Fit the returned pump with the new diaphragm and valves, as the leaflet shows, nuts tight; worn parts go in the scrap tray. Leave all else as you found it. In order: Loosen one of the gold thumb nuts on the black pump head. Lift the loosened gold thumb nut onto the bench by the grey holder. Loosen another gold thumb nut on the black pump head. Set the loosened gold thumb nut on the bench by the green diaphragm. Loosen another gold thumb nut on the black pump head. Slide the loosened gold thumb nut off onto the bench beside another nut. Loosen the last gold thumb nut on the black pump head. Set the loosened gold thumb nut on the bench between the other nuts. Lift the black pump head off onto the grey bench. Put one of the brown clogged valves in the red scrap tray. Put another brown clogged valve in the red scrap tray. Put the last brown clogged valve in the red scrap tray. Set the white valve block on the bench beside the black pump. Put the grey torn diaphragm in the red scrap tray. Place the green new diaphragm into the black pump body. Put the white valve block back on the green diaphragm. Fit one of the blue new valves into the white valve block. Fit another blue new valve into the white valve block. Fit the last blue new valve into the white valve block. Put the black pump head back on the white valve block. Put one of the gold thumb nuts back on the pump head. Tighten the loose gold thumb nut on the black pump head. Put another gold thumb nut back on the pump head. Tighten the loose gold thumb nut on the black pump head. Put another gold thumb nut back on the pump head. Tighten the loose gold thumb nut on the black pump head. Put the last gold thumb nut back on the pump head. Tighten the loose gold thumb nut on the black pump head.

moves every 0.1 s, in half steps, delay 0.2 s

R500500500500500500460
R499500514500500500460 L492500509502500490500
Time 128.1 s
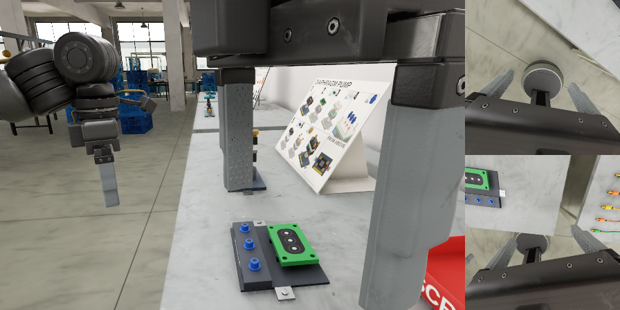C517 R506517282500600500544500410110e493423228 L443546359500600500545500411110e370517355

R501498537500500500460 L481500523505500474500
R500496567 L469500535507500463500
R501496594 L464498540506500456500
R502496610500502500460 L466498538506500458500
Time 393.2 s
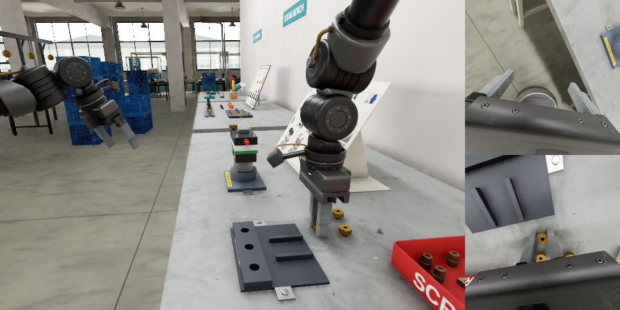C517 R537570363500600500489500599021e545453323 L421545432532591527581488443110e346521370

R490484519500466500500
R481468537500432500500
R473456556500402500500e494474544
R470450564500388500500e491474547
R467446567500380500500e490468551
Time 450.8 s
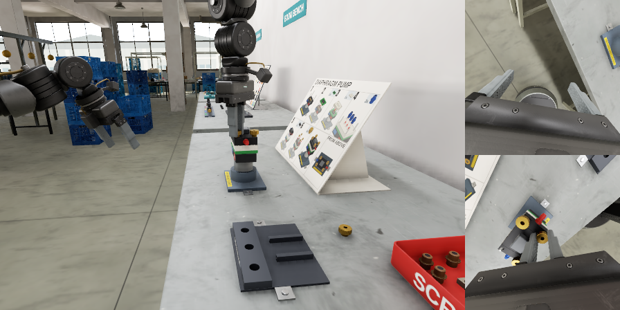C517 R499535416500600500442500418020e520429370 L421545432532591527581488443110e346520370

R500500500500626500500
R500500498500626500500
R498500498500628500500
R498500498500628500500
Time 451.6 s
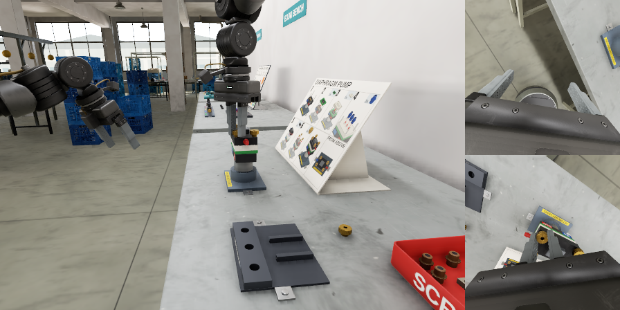C517 R500535416500600500434500575020e523442366 L421545432532591527581488443110e346521370

R498500500500628500500e500498502
R498500500500628500500e500502500
R498500500500628500500e500500500
R498500500500626500500e500502500
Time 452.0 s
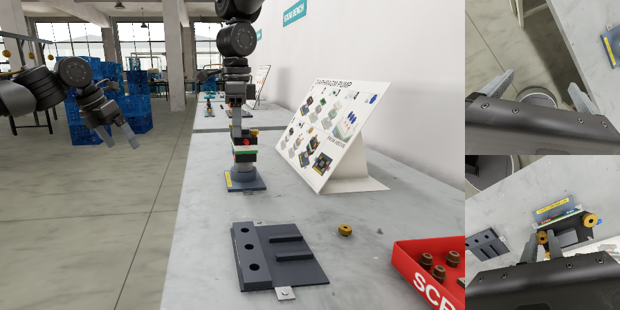C517 R500535416500600500517500598020e523442366 L421545432532591527581488443110e347521370

R498500502500628500500e497498504
R498500502500628500500e497500504
R498500502500628500500e497500504
R498500502500628500500e500500500
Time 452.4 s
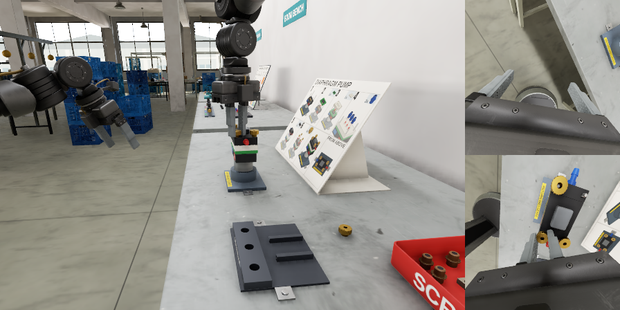C517 R499535416500600500588500548020e523442365 L421545432532591528581488443110e347521370

R500500502500628500500e497504504
R500500502500618500510
R500500502500576500506
R500502500500532500500
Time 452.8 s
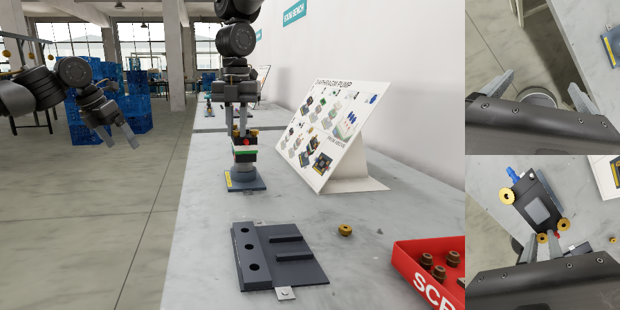C517 R499535416500600500592500461020e523442366 L421545432532591528581488443110e347521370

hold
R500500498500492500500
R500498500500452500500
R500500500500408500500e498474510
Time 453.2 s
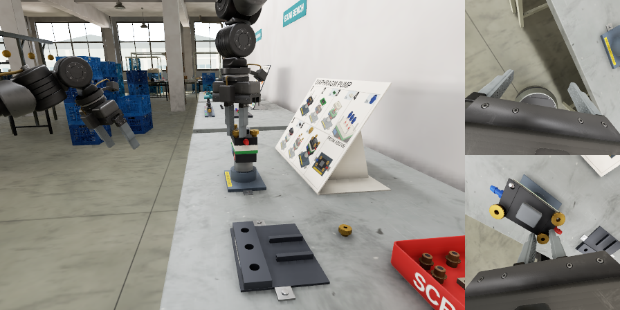C517 R499535416500600500581500441026e523444365 L421545432532591527581488443110e346521370

R500500500500384500500
R500498500500380500500
R500498500500380500500
R500500500500378500500e491468515
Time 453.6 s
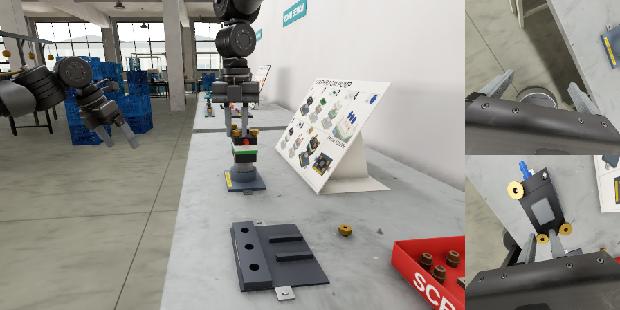C517 R499535416500600500600500499026e523440366 L421545432532591527581488443110e347521370

R500500500500380500500
R498498500500378500500
R500500500500378500500
R500498500500380500500
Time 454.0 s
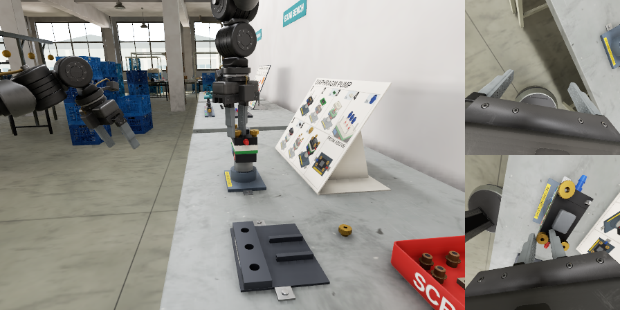C517 R499535416500600500566500575026e521435368 L421545432532591527581488443110e346520370

R500500500500380500500e487470516
R500500500500380500500
R500500498500380500500e495486505 Le500502498
R498498500502380500500e502500498 Le501500496
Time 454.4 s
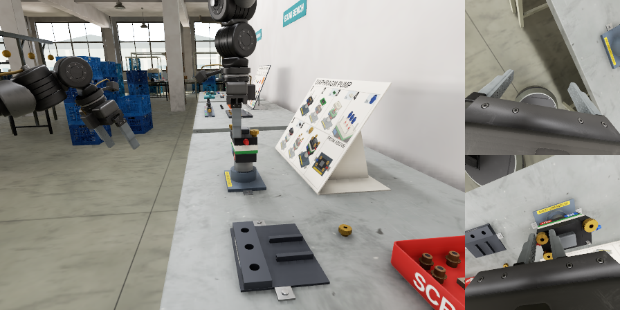C517 R499535416500600500487500599026e519429371 L421545432532591527581488443110e346521370

R500500498502380500500e505500497
R500500500500380500500e500498500 Le500500498
R500500500500380500500e500502502
R500500500500378500500e502504500
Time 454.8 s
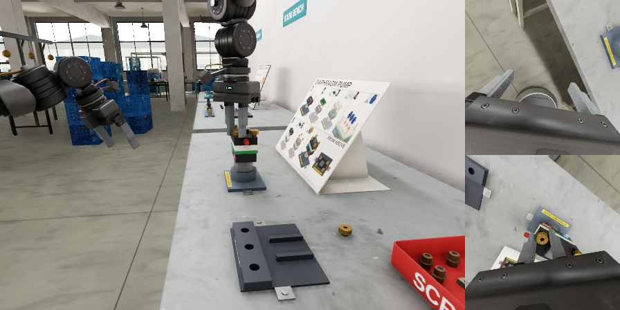C517 R499535416500600500417500556026e519427371 L421545432532591527581488443110e347521370

R500498500500378500500e502500498 Le500500500
R500500500500386500474e500502500
R500500500500426500500
R500500500
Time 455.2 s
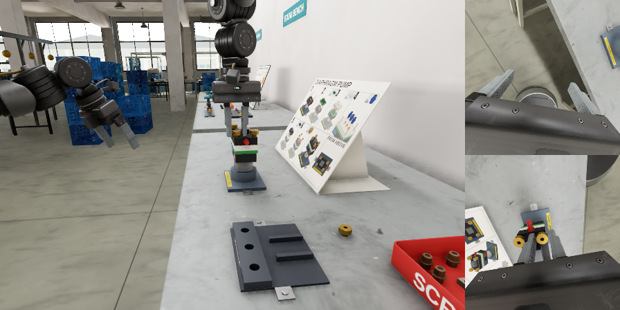C517 R499535416500600500403500474026e519427371 L421545432532591527581488443110e347521370

hold
hold
hold
R498498500500508500500
R498498500500548500500
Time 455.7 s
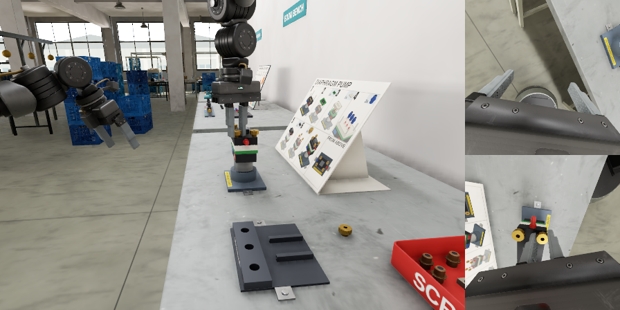C517 R499535416500600500411500454021e519427371 L421545432532591527581488443110e347521370

R498498500500592500500
R498498500500616500500
R498498500500622500500
R498498500500624500500
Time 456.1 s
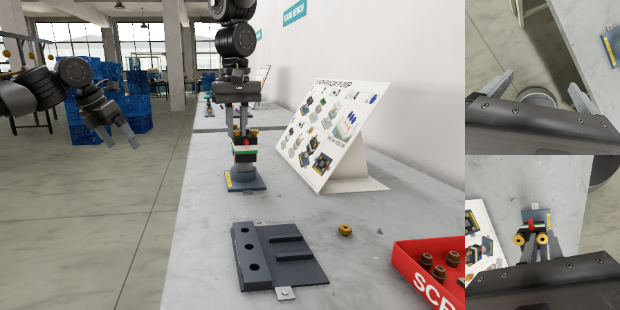C517 R499535416500600500401500484021e520430370 L421545432532591527581488443110e347521370

R498498500500626500500
R498498500500624500500
R498498500500622500500
R498498500500624500500
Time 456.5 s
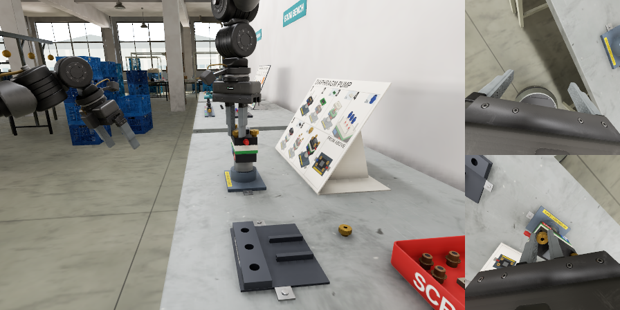C517 R499535416500600500424500565021e522437368 L421545432532591527581488443110e347521370

R498498500500624500500e501520494
R500498500500624500500e500504498
R498498500500622500500e500500500
R500498500500622500500e500500502
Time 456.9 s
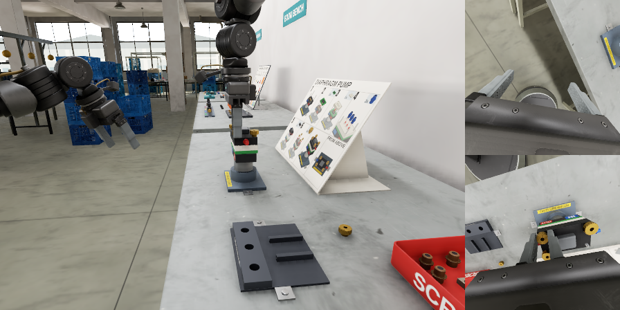C517 R499535416500600500500500600021e523442366 L421545432532591527581488443110e347521370

R498498500500624500500e500502500
R500498500500626500500e500500500
R500498500500626500500e500498502
R500498500500624500500e500500500
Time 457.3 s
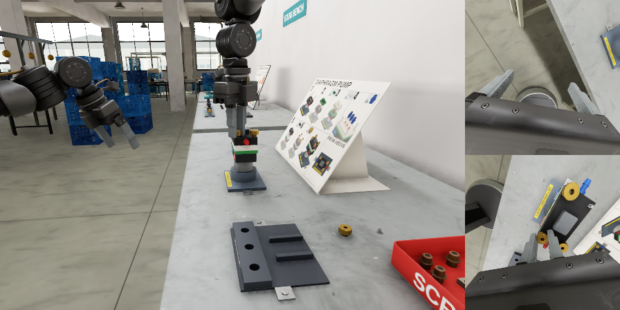C517 R499535416500600500576500565021e523442366 L421545432532591527581488443110e347521370

R500498500500620500500e500502500
R498498500500602500500e500498500
R498498498500574500500
R498500500500542500500
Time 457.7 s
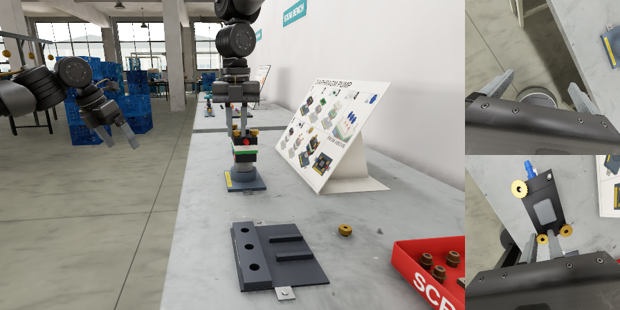C517 R499535416500600500599500486021e523443366 L421545432532591527581488443110e347521370

hold
hold
hold
R498500500500502500510
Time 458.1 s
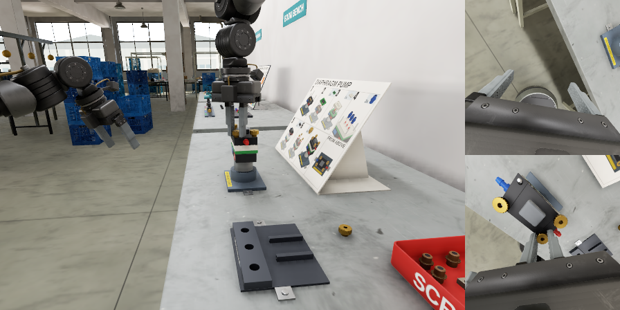C517 R499535416500600500588500453021e523443366 L421545432532591527581488443110e347521370

R498500500500502500507
hold
hold
hold
hold
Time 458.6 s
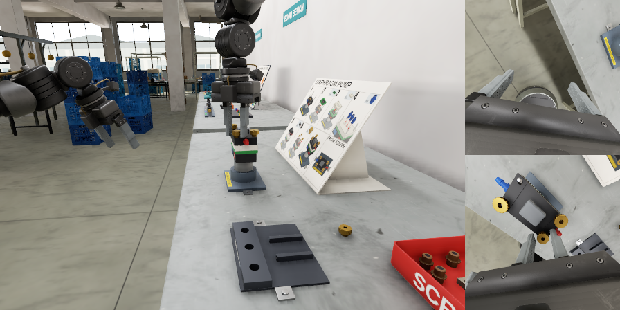C517 R499535416500600500588500452030e523443366 L421545432532591527581488443110e347521370

hold
hold
R503476496500496500500
R510456490500488500503e515458495
R528464469500464500500e534454472
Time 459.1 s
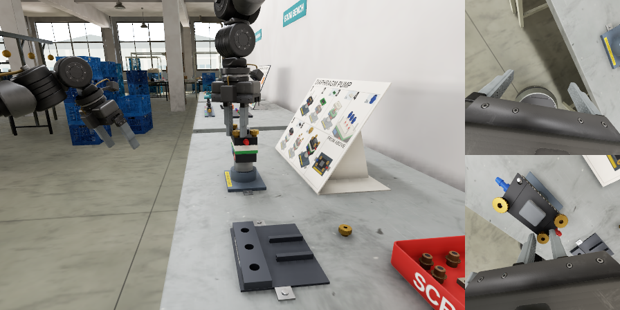C517 R499535416500600500588500452028e523443366 L421545432532591527581488443110e347521370

R549494444500438500500e545472454
R568524421500416502500e558492429
R580542411500402502500e558498421
R580554407500398500500
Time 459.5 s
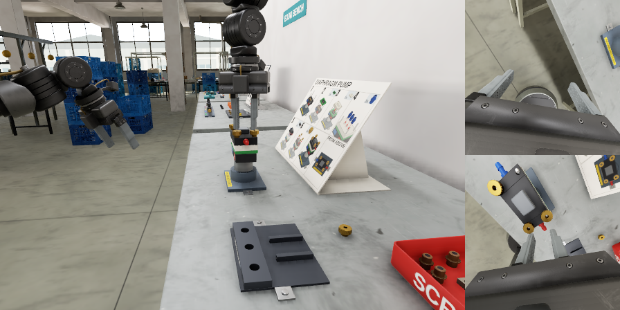C517 R506530408501600500598499482031e529436360 L420545432532591527581488443110e347521370

R580556411500400500500
R576560410500400500500
R578562411500400500500e531510433
R578562411500400498500e528518426
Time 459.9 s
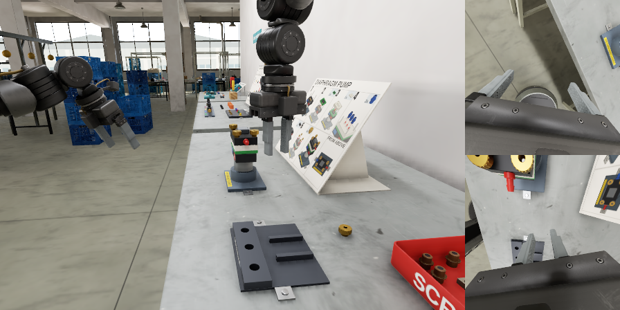C517 R523541390500600500587500550031e540437345 L421545432532591527581488443110e347521370

R577560413500402498500e523532423
R575560412500404500500e518536424
R570554421500410500500e512532435
R554542439500430500500e507526450
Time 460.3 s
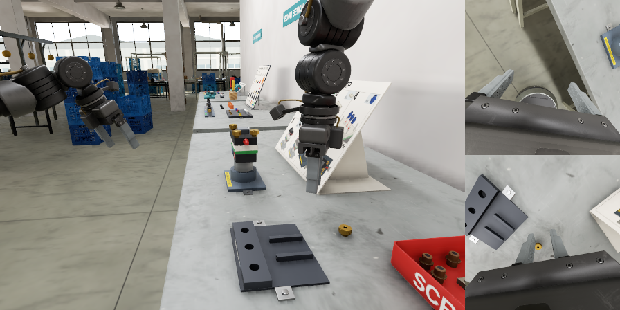C517 R539554372500600500534500594031e546441329 L421545432532591527581488443110e347521370

R536526462500454498500
R516512481500476498500
R503504494
hold
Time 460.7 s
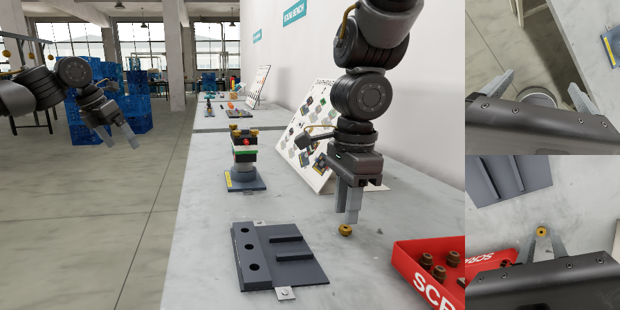C517 R549562361500600500491500600031e547447319 L421545432532591527581488443110e347521370

hold
R500520500
R500538500
R498540500
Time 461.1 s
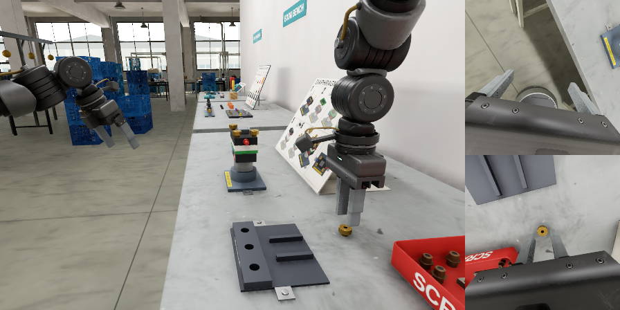C517 R549562360500600500489500599031e548447319 L421545432532591527581488443110e347521370

R500528502
hold
R498504500
hold
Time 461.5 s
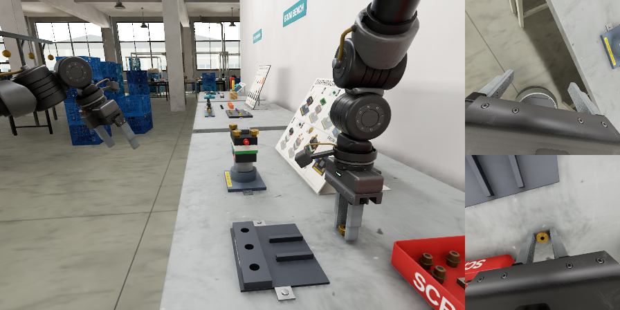C517 R549570360500600500489500599031e546452321 L421545432532591527581488443110e347521370

R500500498500500500469
hold
hold
hold
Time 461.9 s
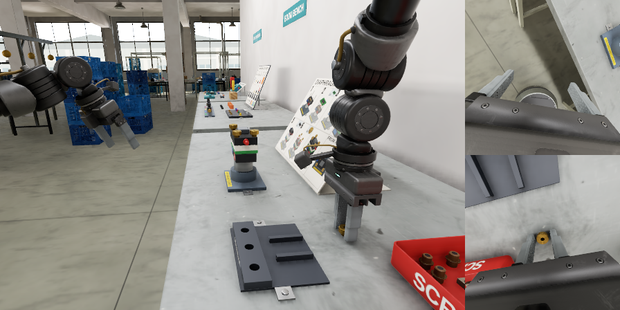C517 R549570360500600500489500599028e546452321 L421545432532591527581488443110e347521370

hold
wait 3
R491488517500482500500e499498506
R481472535500460500500e499488518
R468452563500430500500
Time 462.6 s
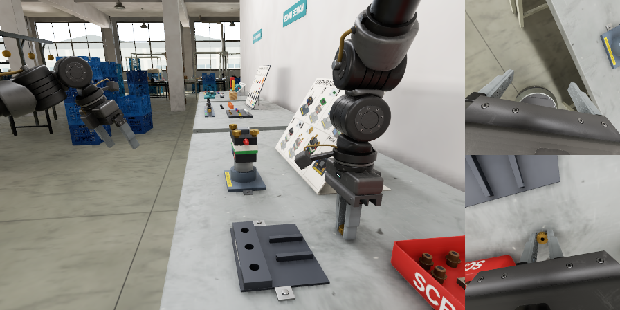C517 R549570360500600500489500599020e546452321 L421545432532591527581488443110e347521370

R458438582500408500500e493462560
R452428595500394500500e487458569
R449426596500388500500
R449424598500386502500
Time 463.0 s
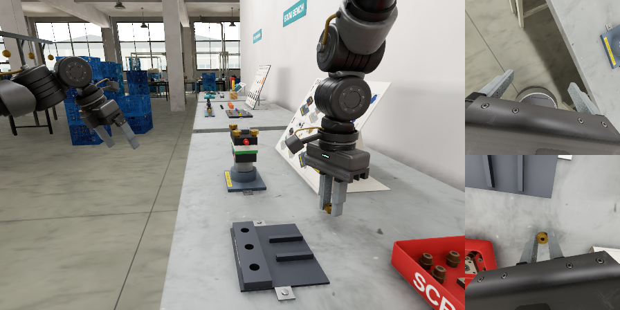C517 R543561371500600500447500585020e545447328 L421545432532591528581488443110e347521370

R449424598498386500500
R449426596498386500500
R449426600500384500500e454448583
R448432602500382500500
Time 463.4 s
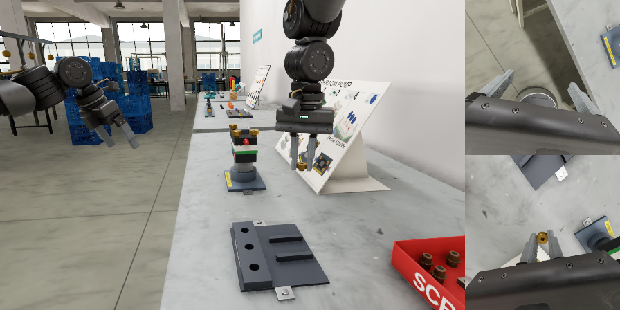C517 R533546391500600500402500522020e540436345 L421545432532591528581488443110e347520370

R446440604500380500500e437462586
R446452606500376500500e425478584
R446466606500376500500e419494583
R446482604500380500500
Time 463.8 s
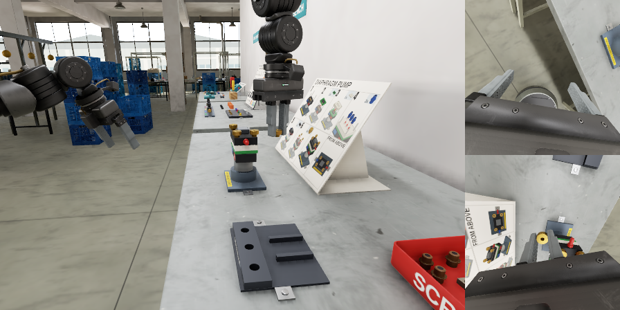C517 R522532412500600500418500443020e528426362 L421545432532591527581488443110e347521370

R449496598502384500500
R462516574502414500500
R477532545502448498500
R493526517502476498500
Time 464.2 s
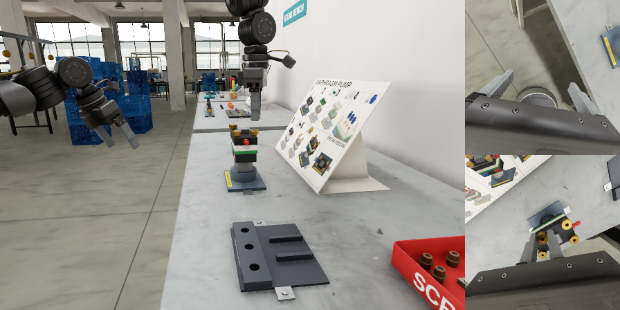C517 R511528433500600499489499401020e509426378 L421545432532591527581488443110e347521370

R501512504
hold
R500500498
hold
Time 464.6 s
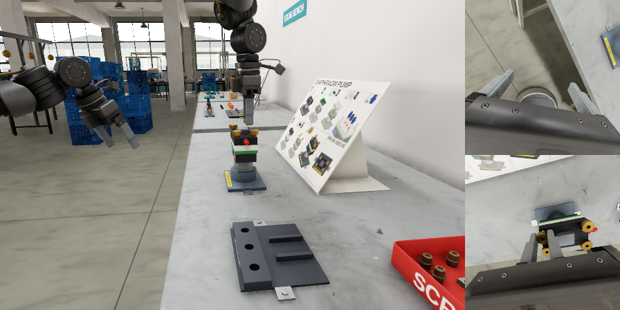C517 R508532439500600500514500401020e501430383 L421545432532591527581488443110e347521370

R498504500498500500500
R500512500
R500516498
hold
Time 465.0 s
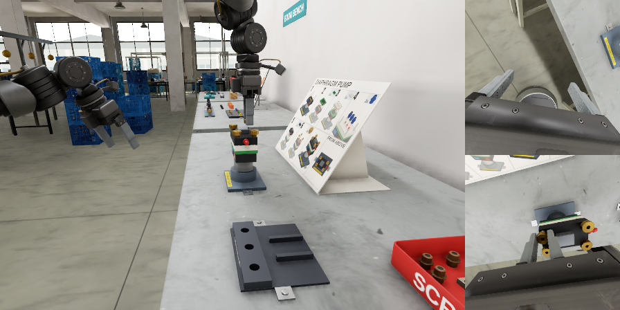C517 R508532439500600500514500401020e501431383 L421545432532591527581488443110e347521370

hold
hold
R498502500500548500500
R498502500500598500500
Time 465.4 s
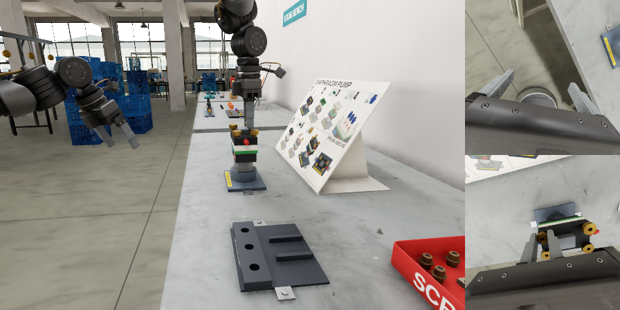C517 R508534438500600500513500401020e500432383 L421545432532591527581488443110e347521370

R498502500500624500500
R498500500502628500500
R500500500502628500500
R500500500500626500500
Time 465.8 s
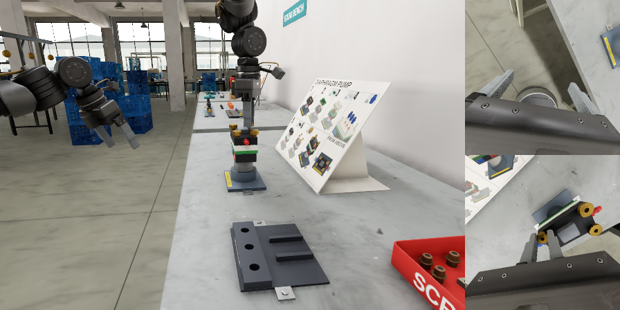C517 R508534438500600500461500408020e501436383 L421545432532591527581488443110e347521370

R500500500500626500500
R500500502502626500500
R500500502502626500500
R500500500500626500500
